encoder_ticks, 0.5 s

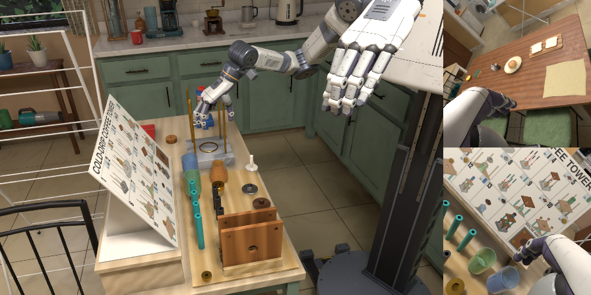R joints -21 41 28 124 35 -77 20, 401 -469 275, -1 -2 -100, 95 -30 0, 83, tips 15 -3 124, 23 93 125, 6 97 125, -10 40 66, -22 39 59. L joints 99 29 -74 108 67 -98 74, 539 57 562, 0 0 -100, -100 0 0, 96, tips 15 12 123, 21 -106 124, 4 -106 125, -13 -107 122, -28 -104 102. Torso joints 869. Base. Camera 999 305 773, -53 -67 -52, -76 64 -5
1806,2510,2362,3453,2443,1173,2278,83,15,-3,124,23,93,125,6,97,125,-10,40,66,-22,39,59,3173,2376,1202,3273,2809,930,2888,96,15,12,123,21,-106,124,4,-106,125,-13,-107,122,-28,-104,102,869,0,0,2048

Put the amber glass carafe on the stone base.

1743,2451,2292,3312,2382,1403,2147,56,15,12,124,24,83,125,6,83,125,-10,40,66,-21,39,59,3173,2376,1202,3273,2809,930,2888,96,15,12,123,21,-106,124,4,-106,125,-13,-107,122,-28,-104,102,869,0,0,2048
